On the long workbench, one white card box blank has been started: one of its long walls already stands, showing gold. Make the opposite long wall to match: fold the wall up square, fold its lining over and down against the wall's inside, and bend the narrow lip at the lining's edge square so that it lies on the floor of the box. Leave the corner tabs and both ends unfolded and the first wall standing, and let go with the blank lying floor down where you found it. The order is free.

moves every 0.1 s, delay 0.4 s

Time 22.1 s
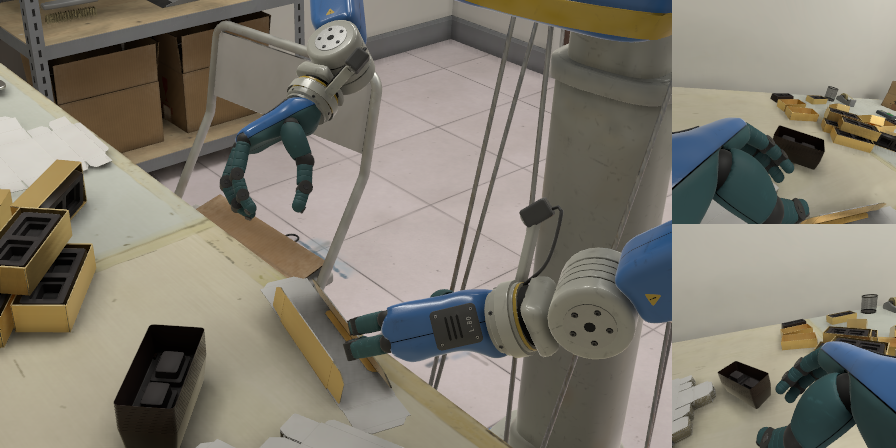C530 R482639503511565424402496482041t515519624i521575625m504575625e500577619 L511642446464557574590500543031t515476624i521430625m504430625e610562403

hold
hold
hold
hold
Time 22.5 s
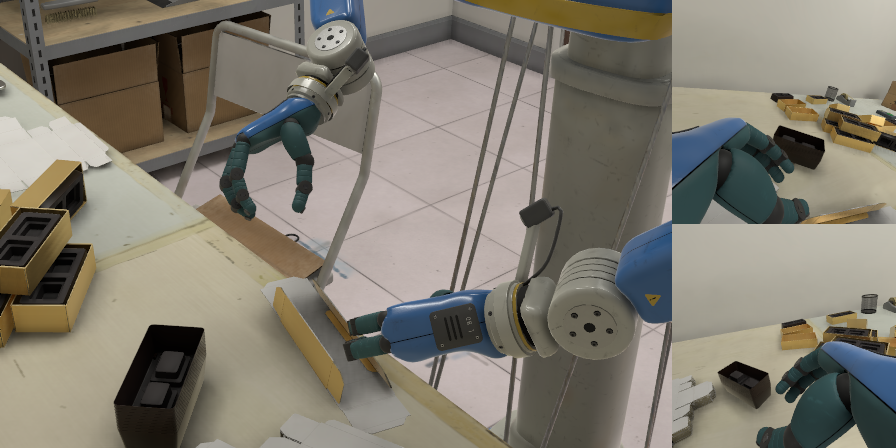C530 R482639503511565424402496482041t515519624i521575625m504575625e500577619 L511642446464557574590500543031t515476624i521430625m504430625e610562403

done
